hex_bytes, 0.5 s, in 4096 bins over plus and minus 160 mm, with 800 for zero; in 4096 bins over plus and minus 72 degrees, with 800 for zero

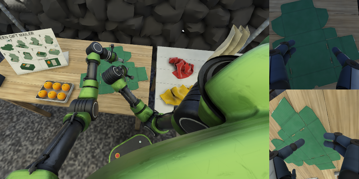R -71 649 441, 7 98 19, -35 21 -91, 46, tips 0 -32 130, 12 31 131, -12 31 131. L -145 635 615, 6 84 54, 98 5 -19, 100, tips 0 59 145, 12 -58 146, -12 -58 147. Base. Head -29 60. Camera 1583, 0 87 49, 100 0 0

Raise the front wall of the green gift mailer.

8127EE808800800800A3F80080080080080080080080080080781280780080080034680080080080080080080080080075867A8D9800800
